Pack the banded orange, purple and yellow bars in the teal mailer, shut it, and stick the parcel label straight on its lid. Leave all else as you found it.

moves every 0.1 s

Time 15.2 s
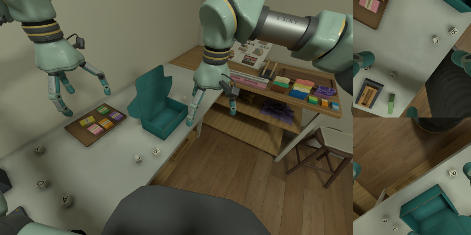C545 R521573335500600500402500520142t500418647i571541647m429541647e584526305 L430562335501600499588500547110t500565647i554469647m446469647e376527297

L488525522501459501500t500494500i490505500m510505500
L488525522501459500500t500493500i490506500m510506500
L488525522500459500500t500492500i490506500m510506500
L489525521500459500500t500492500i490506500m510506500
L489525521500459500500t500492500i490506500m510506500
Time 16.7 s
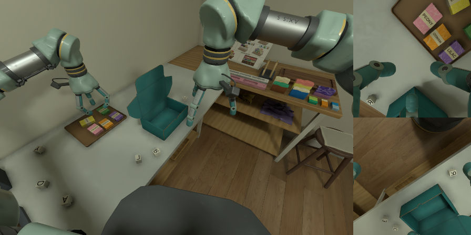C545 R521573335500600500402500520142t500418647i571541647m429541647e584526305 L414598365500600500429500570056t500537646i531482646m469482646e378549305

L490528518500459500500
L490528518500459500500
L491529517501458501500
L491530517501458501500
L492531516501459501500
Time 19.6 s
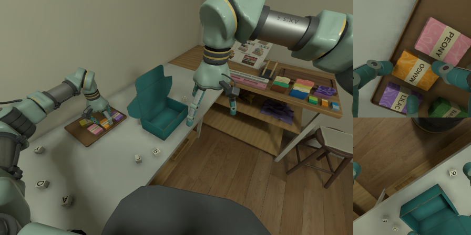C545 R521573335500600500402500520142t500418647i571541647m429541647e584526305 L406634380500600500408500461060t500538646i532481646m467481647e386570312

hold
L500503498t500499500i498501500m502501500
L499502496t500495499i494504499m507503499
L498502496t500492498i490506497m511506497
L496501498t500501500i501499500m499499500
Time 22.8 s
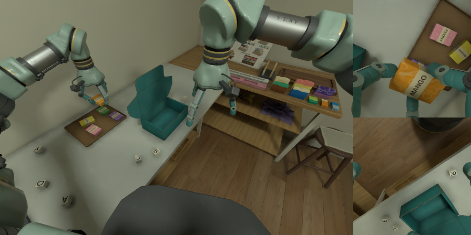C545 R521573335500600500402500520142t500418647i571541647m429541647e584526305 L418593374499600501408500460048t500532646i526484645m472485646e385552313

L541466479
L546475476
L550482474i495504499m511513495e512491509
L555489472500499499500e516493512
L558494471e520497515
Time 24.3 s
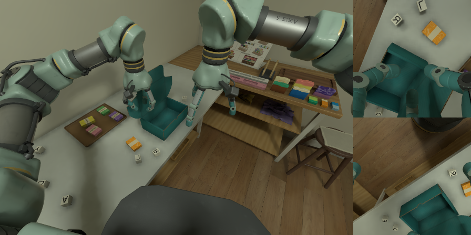C545 R521573335500600500402500520142t500418647i571541647m429541647e583526305 L466588356500600500410500457038t500527647i523487647m477487646e406550327

L478516487500504500500t500514500i512493500m487492500
L470528483500505500500t500514500i512493500
L470533483500505500500i509495500m491495500
L474538485500505500500
L479540487500505500500
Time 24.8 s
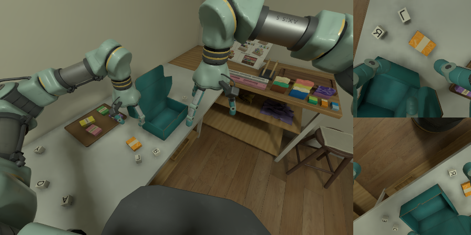C545 R521573335500600500402500520142t500418647i571541647m429541647e584526305 L455602350500600500407500464067t500542647i536479647m464479646e395558320

L485543490500506500500
L489545492500506500500
L491547494500506500500
L492545494500505500500
L495531496
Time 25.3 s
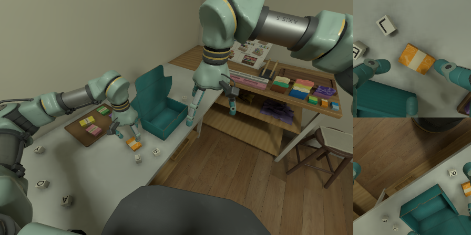C545 R521573335500600500402500520142t500418647i571541647m429541647e584526305 L450620347500600500404500472068t500542647i536479647m464479646e388569314

L498515497
hold
hold
hold
L500514499
L500530499
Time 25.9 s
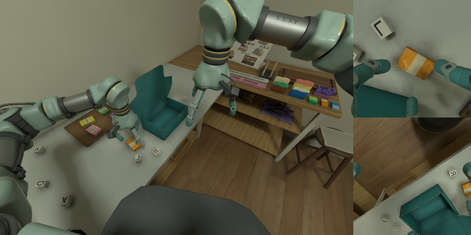C545 R521573335500600500402500520142t500418647i571541647m429541647e584526305 L449625347500600501404500473068t500542647i536479647m464479646e388572313

L500537499
L501531499
L501522499
L501518499
L501511499
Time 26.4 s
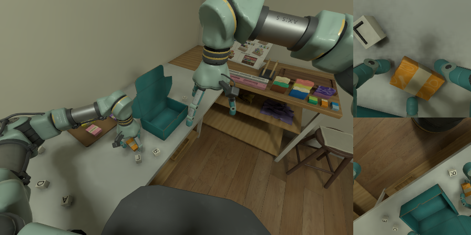C545 R521573335500600500402500520142t500418647i571541647m429541647e584526305 L449638347500600500404500472068t500542647i536479647m464479646e388579311

hold
hold
Lt500496500i496502500m504502500
Lt500488500i489506500m510506500
Lt500488500m510506500
Li493504500m507504500
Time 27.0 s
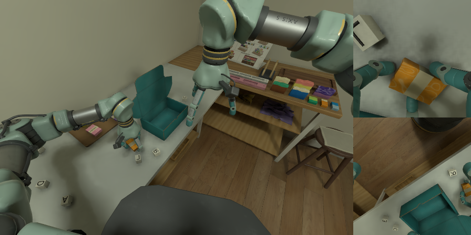C545 R521573335500600500402500520142t500418647i571541647m429541647e584526305 L449640347500600500404500473052t500533647i529483647m470483647e389580311

Lt500497499i497502499m505503499
Lt500493497i493504497m510506496
Lt500490496i488507495m514509494
Lm513509495
hold
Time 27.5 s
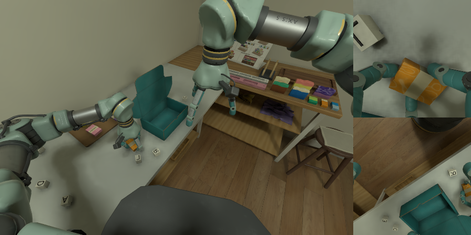C545 R521573335500600500402500520142t500418647i571541647m429541647e584526305 L449640347500600500404500473047t500532646i525486645m473483646e389580311

Li491505497m511510496
hold
Li492504497
L500496499
L500484499
L501470499
L507454501500499500500m511511495
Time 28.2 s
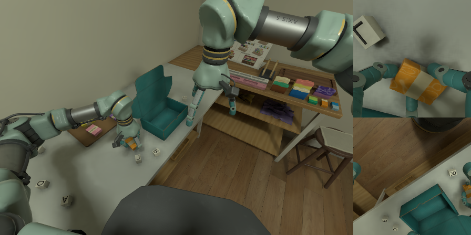C545 R521573335500600500402500520142t500418647i571541647m429541647e584526305 L449636347500600500404500473047t500532646i525485645m472483646e388578311

L514445504500498500500
L524443509500496500500
L533448514500495500500
L538458521500494501500
L540468529500495501500
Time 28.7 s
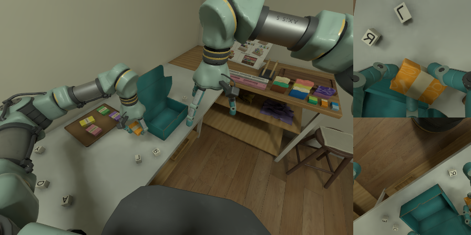C545 R521573335500600500402500520142t500418647i571541647m429541647e584526305 L459614352500600500406500467047t500532646i525485645m472484646e397567321

L540479539500495500500t500490497i493504498m510511496
L540488546500494500500
L540494550500494500500
L539496551501494500500
L539499552
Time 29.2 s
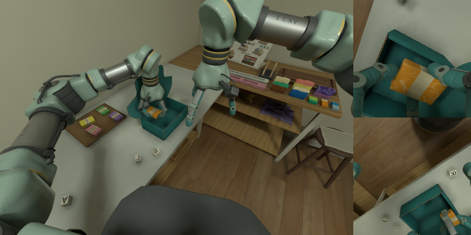C545 R521573335500600500402500520142t500418647i571541647m429541647e583526305 L476609371500600499409499459047t500532646i524485645m471484646e419562332

L536501549i495505498m511511495
L525502534501499500500
L513501516
hold
hold
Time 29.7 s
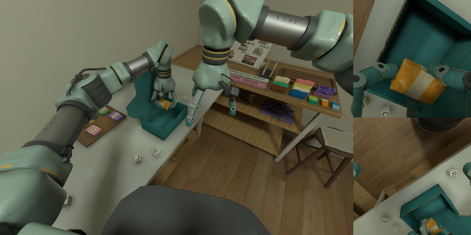C545 R521573335500600500402500520142t500418647i571541647m429541647e583526304 L486610385500600500410500457047t500532646i525486645m472485646e436559335

hold
Lt500489496i495503498m511512495
hold
L500499499
hold
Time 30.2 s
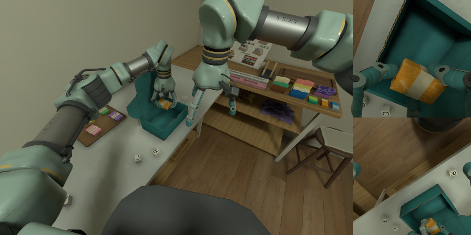C545 R521573335500600500402500520142t500418647i571541647m429541647e583526305 L486610385500600500410500457047t500533646i525486645m471485646e436560335

Li496504499
hold
hold
L496518502
L492538505
L490553505
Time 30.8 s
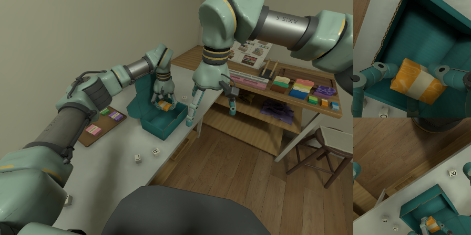C545 R521573335500600500402500520142t500418647i571541647m429541647e583526305 L485615386500600500410500457047t500533646i525486646m471485646e435563335

L492552504i497503499
L496547502
L498541500
L500531499
L500521499t500492498i498503499m509509496
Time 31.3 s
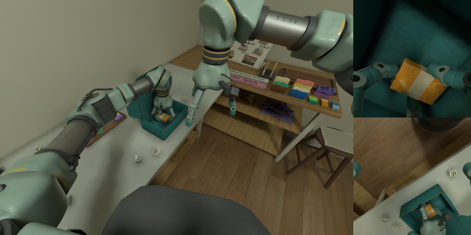C545 R521573335500600500402500520142t500418647i571541647m429541647e583526304 L482636387500600500410500457047t500533646i525486646m472485646e437575333

L500511499t500497499i499501500m503503499
Lt500501500i501500500m499500500
Lt500502500i502499500m498499500
Lt500503500i503498500m497498500
Lt500504500i504497500m496498500
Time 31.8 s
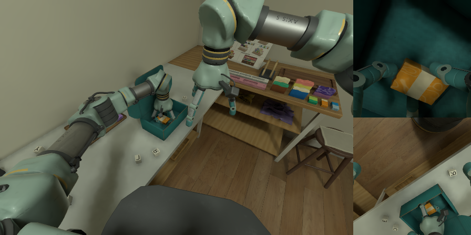C545 R521573335500600500402500520142t500418647i571541647m429541647e583526305 L482639387500600500410500457051t500536646i527485646m470483646e437577333

Lm496498500
Lt500501500
Li502499500m497499500
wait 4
L500498498
hold
Lm501500500
Li502498500
Lt500501500
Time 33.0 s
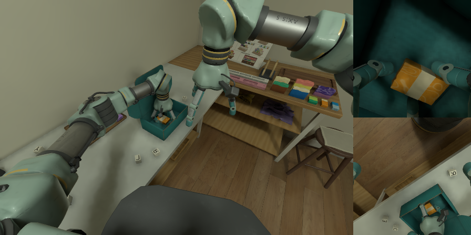C545 R521573335500600500402500520142t500418647i571541647m429541647e583526305 L482639387500600500410500457060t500538646i531482646m466481646e437577333

Li503498501m500499501
L500494498
L500476498
L501454498
L503437497
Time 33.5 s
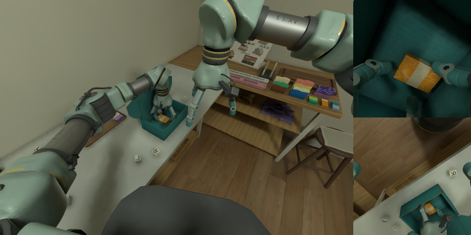C545 R521573335500600500402500520142t500418647i571541647m429541647e583526304 L482630387500600500410500457062t500539646i534481647m466481647e436573333

L504433493t500503500i503499500m498499500
L501438485
L495446476
L485456464i501499500m499499500
L476464455
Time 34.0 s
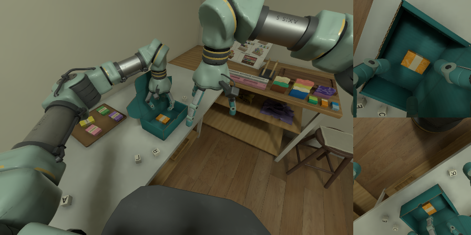C545 R521573335500600500402500520142t500418647i571541647m429541647e583526305 L480606379500600501410500457067t500541646i536479647m464479647e428559334

L471469449
L470470448
L469471449499499500500
L468473453
L466475462
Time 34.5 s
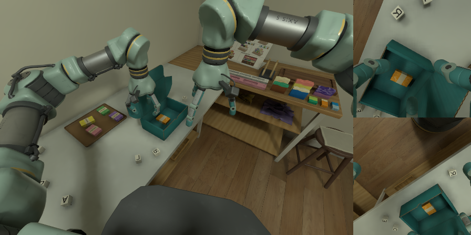C545 R521573335500600500402500520142t500418647i571541647m429541647e583526305 L467594358500600501410501456068t500542646i536479647m464479647e408554328

L463479472
L460482484
L457486494
L453490506500499500500
L450493516
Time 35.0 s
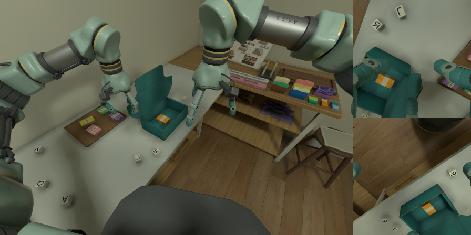C545 R521573335500600500402500520142t500418647i571541647m429541647e584526305 L448588354501600500410501456068t500542646i536479647m464479647e392549319

L448496526
L447498532
L450503535500499501500
L454508535
L461516534
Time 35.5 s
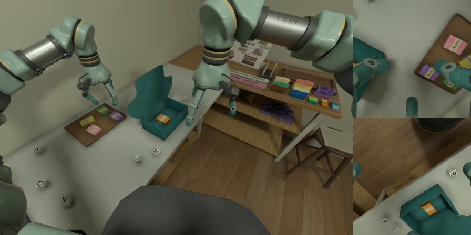C545 R521573335500600500402500520142t500418647i571541647m429541647e584526305 L428589367501600500411500455068t500542646i536479647m464479647e386547313

L467523533
L475532533
L481539533
L488546533
L492551532501499500500
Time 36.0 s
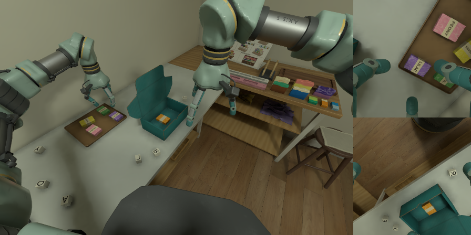C545 R521573335500600500402500520142t500418647i571541647m429541647e584526305 L416606383500600500411500455068t500542646i536479647m464479647e390553317

L495554532
L496553530
L498537520
hold
hold
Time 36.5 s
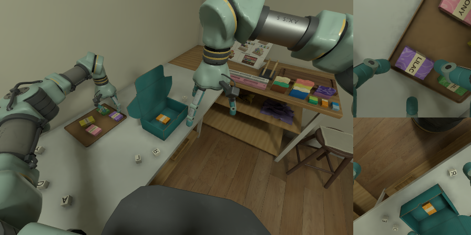C545 R521573335500600500402500520142t500418647i571541647m429541647e584526304 L415623393500600500411500454068t500542646i536479647m464479647e400563323

L501497498
hold
hold
hold
hold
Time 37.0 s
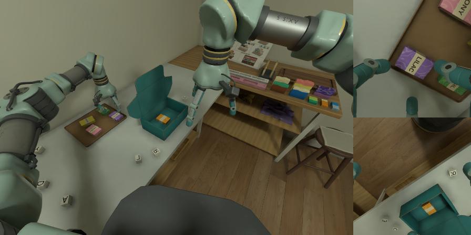C545 R521573335500600500402500520142t500418647i571541647m429541647e584526305 L415623393500600500411500454068t500542646i536479647m464479647e400563323

L502498498
hold
hold
L501498499
hold
hold
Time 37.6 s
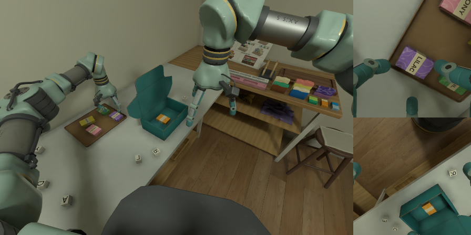C545 R521573335500600500402500520142t500418647i571541647m429541647e584526305 L415623394500600500411500454068t500542646i536479647m464479647e401563324

hold
L501513498
L502526497500501500500
L501533497
L501525498
